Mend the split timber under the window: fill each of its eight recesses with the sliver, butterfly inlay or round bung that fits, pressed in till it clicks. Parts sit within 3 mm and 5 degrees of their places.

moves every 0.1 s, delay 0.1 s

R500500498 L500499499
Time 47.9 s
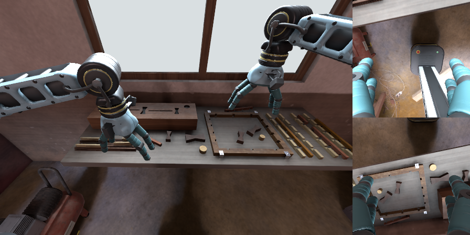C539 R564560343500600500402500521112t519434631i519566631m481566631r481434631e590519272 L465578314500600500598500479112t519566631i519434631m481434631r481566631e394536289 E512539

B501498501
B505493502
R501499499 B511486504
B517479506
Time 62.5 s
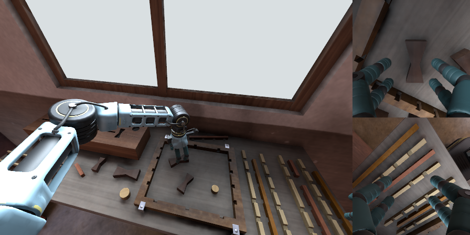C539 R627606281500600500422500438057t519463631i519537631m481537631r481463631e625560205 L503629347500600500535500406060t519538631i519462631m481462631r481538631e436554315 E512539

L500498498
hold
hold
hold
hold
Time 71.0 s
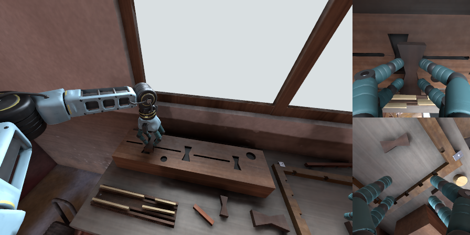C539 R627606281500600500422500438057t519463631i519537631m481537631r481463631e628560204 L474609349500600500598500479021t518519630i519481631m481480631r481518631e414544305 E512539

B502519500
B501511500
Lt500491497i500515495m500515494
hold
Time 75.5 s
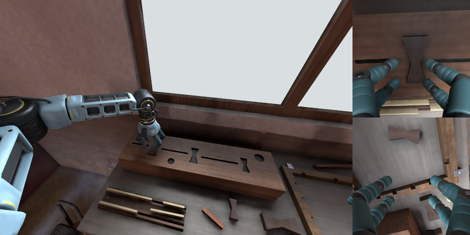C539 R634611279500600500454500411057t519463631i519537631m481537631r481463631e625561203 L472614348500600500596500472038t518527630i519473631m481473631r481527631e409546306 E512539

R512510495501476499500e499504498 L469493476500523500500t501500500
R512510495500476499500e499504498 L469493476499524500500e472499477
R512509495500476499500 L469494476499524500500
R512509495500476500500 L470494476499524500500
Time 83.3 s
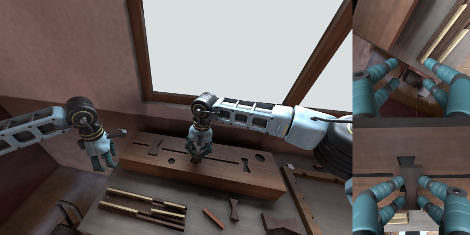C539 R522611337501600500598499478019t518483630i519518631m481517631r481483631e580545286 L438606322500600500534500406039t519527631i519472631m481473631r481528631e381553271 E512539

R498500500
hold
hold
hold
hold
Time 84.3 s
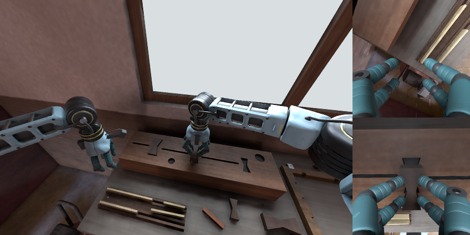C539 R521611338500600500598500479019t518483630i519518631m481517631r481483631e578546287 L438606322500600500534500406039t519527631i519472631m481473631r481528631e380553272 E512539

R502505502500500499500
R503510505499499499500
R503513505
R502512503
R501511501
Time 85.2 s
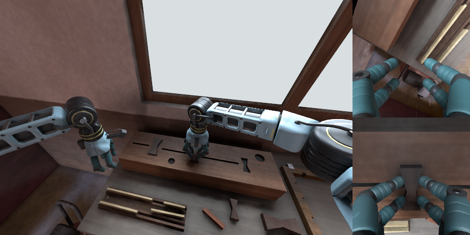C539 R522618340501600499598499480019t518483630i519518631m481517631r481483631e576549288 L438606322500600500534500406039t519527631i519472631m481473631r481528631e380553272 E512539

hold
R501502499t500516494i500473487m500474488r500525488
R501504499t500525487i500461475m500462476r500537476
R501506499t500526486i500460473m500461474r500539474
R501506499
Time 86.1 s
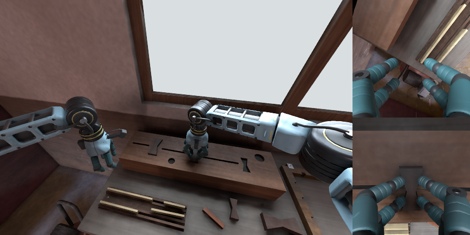C539 R522620340501600500598499479017t518483630i519517630m481516630r481484630e576550289 L438606322500600500534500406039t519527631i519472631m481473631r481528631e381553272 E512539

R501515499
hold
R501510499
R501506499e499498500
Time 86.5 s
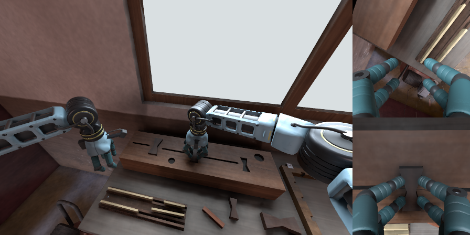C538 R522620341501600500598499479017t518483630i519517630m481516630r481484630e576551290 L438606322500600500534500406039t519527631i519472631m481473631r481528631e381553273 E512539

R501501499
R501498499
R501497499
hold
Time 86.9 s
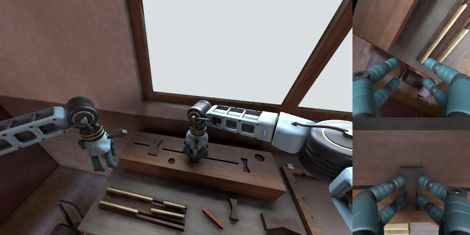C539 R521620340501600499598499480017t518483630i519517630m481516630r481484630e575550288 L438607322500600500534500406039t519527631i519472631m481473631r481528631e381553272 E512539

hold
R501498499t500520491i500469483m500469483r500531483
R501499499t500507498i500489496m500489496r500511496
Rt500499500i500501500m500501500r500499500
R501498499t500497500i500503500m500503500r500497500
R503490496t500495500i500504500m500505500r500495500
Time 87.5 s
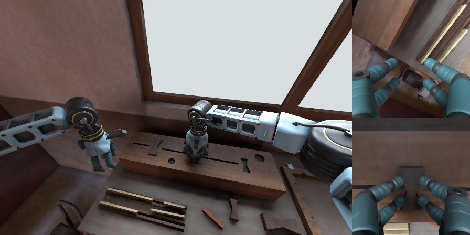C539 R521620340501600500598499480021t518481630i519519631m481518631r481482631e576549288 L438607322500600500534500406039t519527631i519472631m481473631r481528631e380553272 E512539

R506482491t500483501i500517500m500518500r500482500
R517480477500501500500t500484501
R528485461i500512500m500512500r500488500
R537492449t500496500
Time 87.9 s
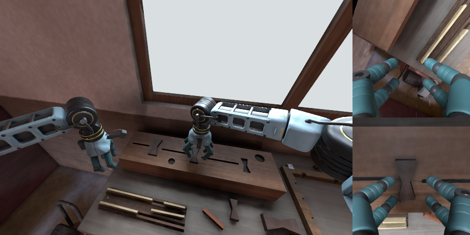C539 R523616337501600500598499479046t518468631i519530631m481531631r481469631e579547287 L438607321500600500534500406039t519527631i519472631m481473631r481528631e381553271 E512539

R541496443499501500500
R541498441499502500500
R541500441
R541504441499502500500
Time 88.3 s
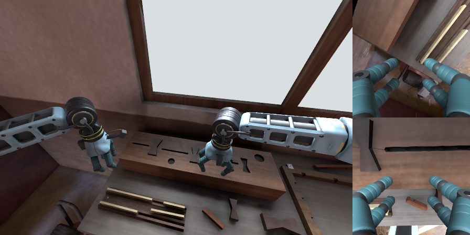C539 R537613317501600501597500477055t518464631i519535631m481535631r481465631e598543277 L438607322500600500534500406039t519527631i519472631m481473631r481528631e380553272 E512539

R540510443
R535523450
R528536460499501500500e525514471
R518539473e515514483
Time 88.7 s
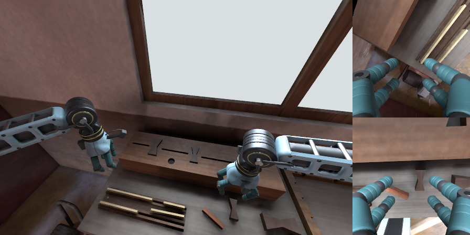C539 R550618299500600501597500476055t518464631i519535631m481535631r481465631e613544263 L438607322500600500534500406039t519527631i519472631m481473631r481528631e380553272 E512539

R511533484
R505520491
hold
hold
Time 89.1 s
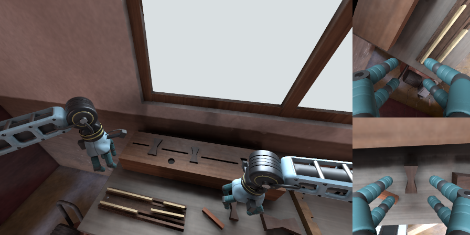C539 R554628294500600500597500475055t518464631i519535631m481535631r481465631e617548258 L438607322500600500534500406039t519527631i519472631m481473631r481528631e380553272 E512539

R500500499
hold
R500502499t500505500i500495500m500495500r500505500
R500509499
R500517499t500505500i500495500m500495500r500505500
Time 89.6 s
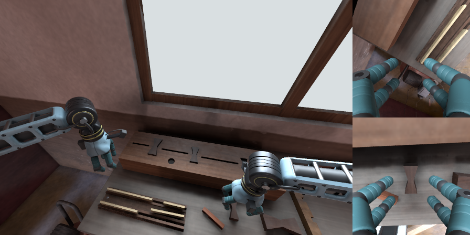C539 R554629294500600500597500475051t518466631i519534631m481534631r481466631e617549259 L438607322500600500534500406039t519527631i519472631m481473631r481528631e380553272 E512539

R500522500t500505500i500495500m500495500r500505500
R500523500500500501500t500505500i500495500m500495500r500505500
R500518500t500505500i500495500m500495500r500505500
R500513499t500505500i500495500m500495500r500505500
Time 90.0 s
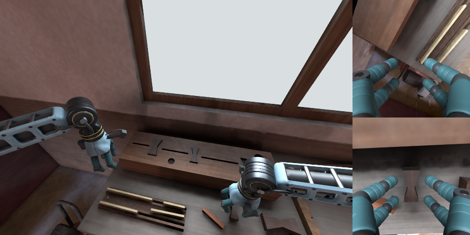C539 R554636294500600500597500476039t518473631i519528631m481528631r481472631e616552260 L438607322500600500534500406039t519527631i519472631m481473631r481528631e380553272 E512539

R500507499t500505500i500495500m500495500r500505500
Rt500505500i500495500m500495500r500505500
Rt500505500i500495500m500495500r500505500
Rt500505500i500495500m500495500r500505500
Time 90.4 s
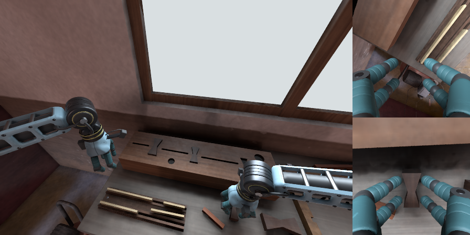C539 R554639294500600500597500476028t518479631i519522631m481522631r481477631e616553261 L438607322500600500534500406039t519527631i519472631m481473631r481528631e380553272 E512539

Rt500505500i500495500m500495500r500505500
Rt500505500i500495500m500495500r500504500
Rt501500500i500498500m500495500r500504500
Rt500501500i500499500m500499500r500501500
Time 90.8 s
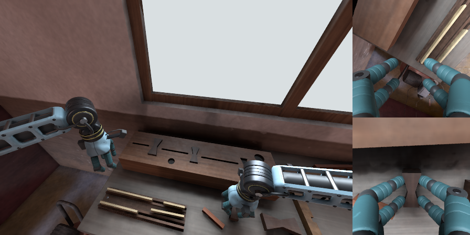C539 R554639294500600500597500476019t518483631i519519631m481517631r481482631e616553261 L438607322500600500534500406039t519527631i519472631m481473631r481528631e380553272 E512539

Rt500505498i500493498m500494498r500506498
R501498499t500510496i500487495m500489495r500512495
R501491499t500509497
R501481499
R501467500t500507498r500510497
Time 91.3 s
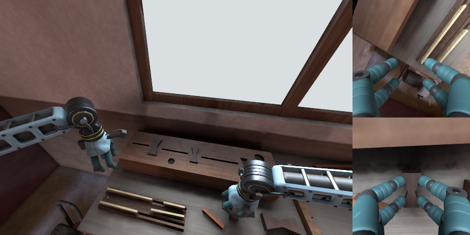C539 R554638294500600500597500476017t518484631i519517631m481516631r481484630e616553261 L438607322500600500534500406039t519527631i519472631m481473631r481528631e380553272 E512539

R502456502e503479492
R504447506t500508497m500489496
R507444511t500509497i500486495m500487496r500512496
R514451523499499500500t500510496i500485494m500486495r500514495
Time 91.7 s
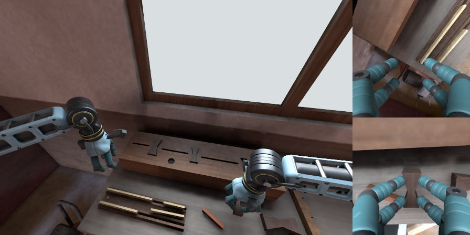C539 R554625295500600500597500475017t518484631i519517631m481516630r481484631e618547258 L438607322500600500534500406039t519527631i519472631m481473631r481528631e380553272 E512539

R520462535t500511496i500484494m500485494r500515494
R526479546499498500500
R529492551
R530501551
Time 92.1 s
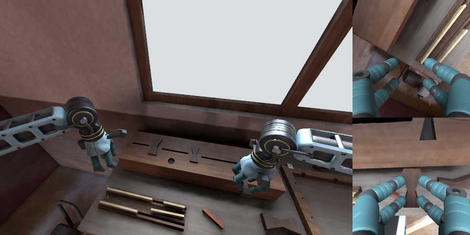C539 R560611306499600499597500477016t518485631i519517631m481516631r481484630e618543256 L438606322500600500534500406039t519527631i519472631m481473631r481528631e380553272 E512539

R528503548501499499500e489500516
R523503538
R517502528502499499500
R510502516
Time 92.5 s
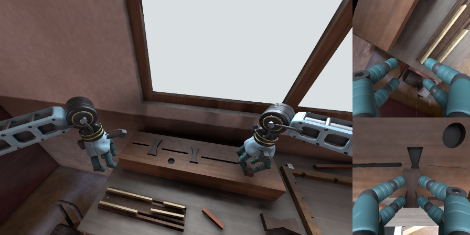C539 R570611322499600498598500478016t518485631i519517631m481516631r481484630e614543261 L438606322500600500534500406039t519527631i519472631m481473631r481528631e380553272 E512539

hold
hold
hold
hold
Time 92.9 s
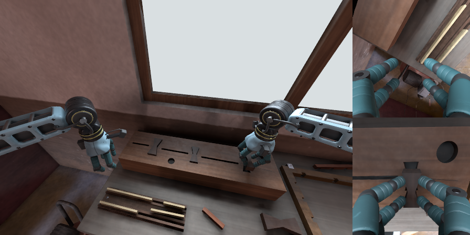C539 R572611326500600500598500478016t518485631i519517631m481516631r481484630e613543263 L438606322500600500534500406039t519527631i519472631m481473631r481528631e380553272 E512539

R500505501500499500500
R501510504501498499500
R501513504
R501512502
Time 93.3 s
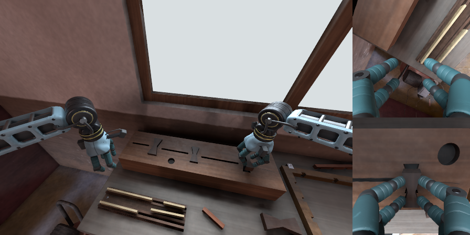C539 R572614327500600500598500480016t518485631i519517631m481516631r481484630e613544263 L438606322500600500534500406039t519527631i519472631m481473631r481528631e380553272 E512539

R500510500500499500500
R500509499
R500506499
hold
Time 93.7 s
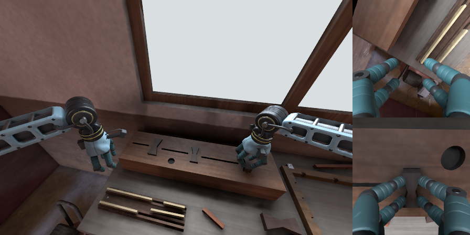C539 R572617328501600500598499481016t518485631i519517631m481516631r481484630e612545265 L438606322500600500534500406039t519527631i519472631m481473631r481528631e380553272 E512539

hold
hold
R500502499t500513495i500479491m500481492r500519492
R500504499t500521490i500467482m500469483r500531483
R501506499t500527485i500460474m500461475r500538475
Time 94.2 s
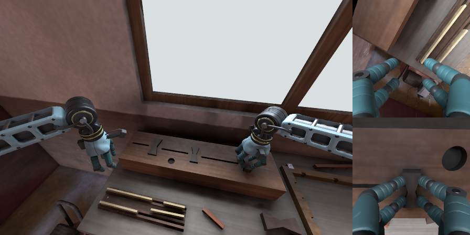C539 R572618328501600500598499481016t518485631i519517631m481516631r481484630e612546265 L438606322500600500534500406039t519527631i519472631m481473631r481528631e380553272 E512539

R501506499i500460473m500461474
R500508499
R500509499
R500511499
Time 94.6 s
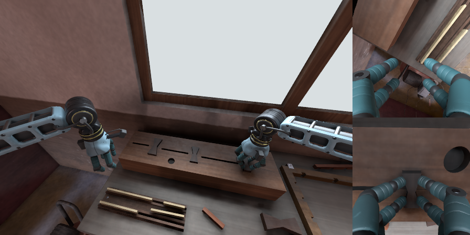C539 R572620328501600500598499481015t518486630i519516631m481516630r481485630e612547265 L438606322500600500534500406039t519527631i519472631m481473631r481528631e380553272 E512539

R500514499
R501515499
R501514499
R501510499
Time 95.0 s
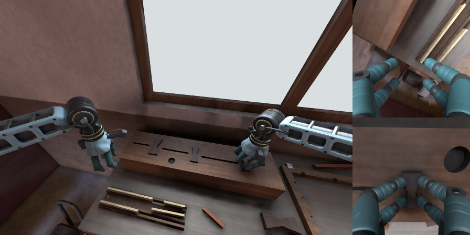C538 R573620329501600501598499481015t518486630i519516630m481516630r481485630e612547267 L438606322500600500534500406039t519527631i519472631m481473631r481528631e381553273 E512539

R501506499
R501501499
R501498498
R501497498
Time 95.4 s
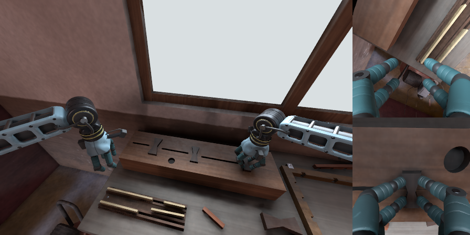C539 R573620329501600500598499481015t518486630i519516630m481516630r481485630e612547266 L438606322500600500534500406039t519527631i519472631m481473631r481528631e381553273 E512539

R500497498
hold
hold
hold
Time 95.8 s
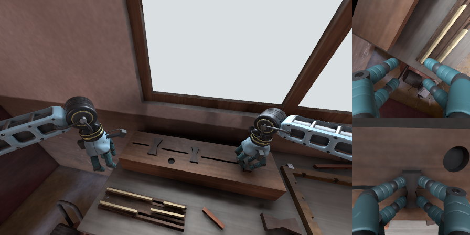C539 R572619328501600500598499481015t518486630i519516631m481516630r481485630e612547265 L438606322500600500534500406039t519527631i519472631m481473631r481528631e380553272 E512539

Rt501520490i500469483m500469483r500530483
Rt500507497i500488496m500489496r500511496
Rt500499500i500501500m500501500r500499500
Rt500497500i500503500m500503500r500497500
Rt500497500i500503500m500503500r500497500
hold
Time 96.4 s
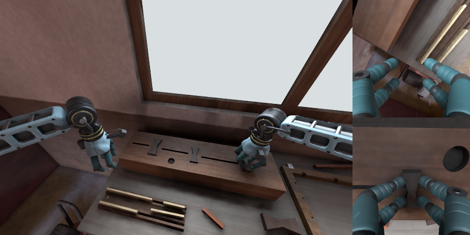C539 R572619328501600500598499481020t518483630i519519631m481518631r481483630e612546265 L438606322500600500534500406039t519527631i519472631m481473631r481528631e380553272 E512539

hold
Rt500498500m500501500r500498500
Ri500501500m500501500
Rt501498501m500501500r500498500
Rt501498501m500501500
Rm500501500
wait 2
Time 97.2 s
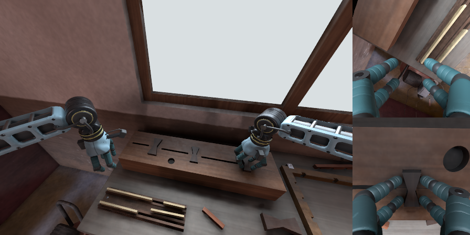C539 R572619328501600500598499481027t519478631i519521631m481521631r481479631e612546265 L438606322500600500534500406039t519527631i519472631m481473631r481528631e380553272 E512539

Rt500505500i500495500m500495500r500504500
R500500498500501500500
Rt500505500i500495500
Rt500505500i500499500m500495500r500504501
Rt500503499i500495498m500496499r500503499
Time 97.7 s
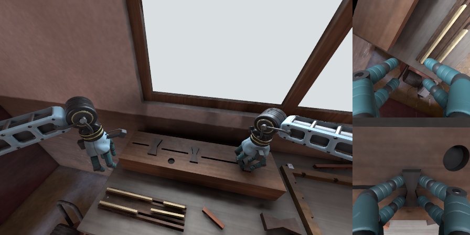C539 R572619328501600500598499480019t519483631i519518631m481518631r481482631e612546265 L438606322500600500534500406039t519527631i519472631m481473631r481528631e380553272 E512539

Rt500506497i500489496m500490496r500509497
R501500499t500509496i500482493m500484493r500515494
Rt500513495i500479491m500480491r500519492
Rt500521489i500468482m500469482r500531482
R500500499t500527485i500461475m500462475r500538475
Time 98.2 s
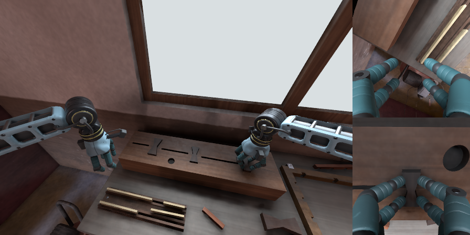C539 R572619328501600500598499480016t519484631i519516631m481516630r481483631e612547265 L438606322500600500534500406039t519527631i519472631m481473631r481528631e380553272 E512539

R500501499i500461474
R500502499m500462474
R500506499t500525486
R500509499
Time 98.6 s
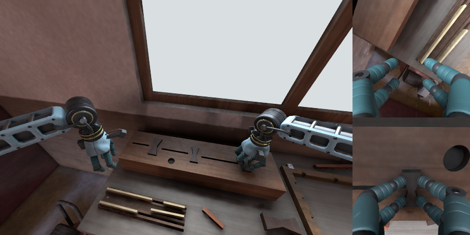C539 R572620328501600500598499480015t518485630i519516630m481515630r481485630e612547265 L438606322500600500534500406039t519527631i519472631m481473631r481528631e380553272 E512539

R500513499
R501515499
R501516499500500501500
R501515499
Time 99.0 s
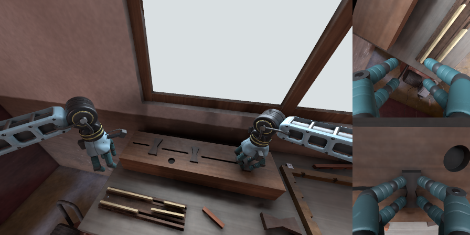C539 R573620329501600501598499480014t518485630i519516630m481515630r481485630e612547266 L438606322500600500534500406039t519527631i519472631m481473631r481528631e381553273 E512539

R501511499
R501506499
R501501499
R500497499
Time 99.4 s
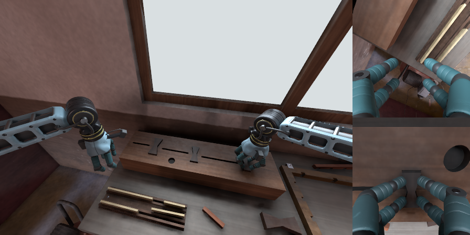C539 R573620329501600501598499480014t518485630i519516630m481515630r481485630e613547266 L438606322500600500534500406039t519527631i519472631m481473631r481528631e381553273 E512539

R500496499
hold
hold
hold
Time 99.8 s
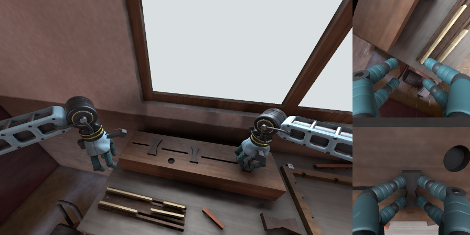C539 R572620328500600500598500480014t518485630i519516630m481515630r481485630e612547264 L438606322500600500534500406039t519527631i519472631m481473631r481528631e380553272 E512539

hold
R500498499t500520490i500469482m500470483r500529483 L508503494500502500500t500495500i500505500m500505500r500496500
R500499499t500507498i500489496m500489496r500511496 L518507488500505500500
Rt500499500i500501500m500501500r500499500 L532512480500509500500t500495500i500505500m500505500r500496500
